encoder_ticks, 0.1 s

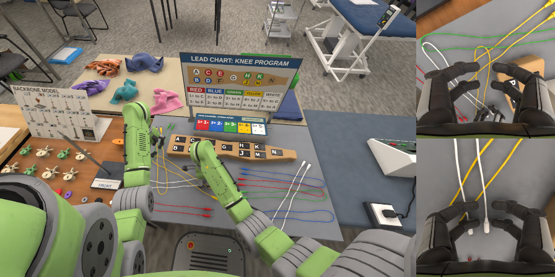R joints -38 5 20 78 135 128 161, 412 66 762, 0 0 -100, 98 21 0, 19, tips 18 -18 131, 18 17 130, -18 17 130, -18 -18 131. L joints 15 -10 60 59 127 139 -90, 491 311 854, 0 0 -100, 93 -38 0, 19, tips 18 18 130, 18 -17 130, -18 -17 130, -18 17 130. Torso joints 706. Base. Camera 105 10 1542, 57 6 -82, 11 -99 0
1612,2101,2270,2933,3581,3499,3875,19,18,-18,131,18,17,130,-18,17,130,-18,-18,131,2223,1936,2725,2715,3494,3624,1020,19,18,18,130,18,-17,130,-18,-17,130,-18,17,130,706,0,0,2048

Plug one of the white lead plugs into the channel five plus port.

1626,2083,2277,2948,3577,3505,3855,19,18,-18,131,18,18,131,-18,18,131,-18,-19,132,2223,1936,2725,2715,3494,3624,1020,19,18,18,131,18,-18,130,-18,-18,130,-18,18,130,706,0,0,2048
